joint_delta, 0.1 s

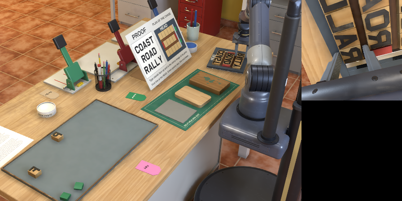R joints 60 55 65 0 60 -164, 335 -484 32, 0 0 -100, 97 23 0, 46. Torso joints 445. Base. Camera -409 1562 1189, 45 -69 -57, -83 -55 0

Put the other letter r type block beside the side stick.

R500495500500506500510
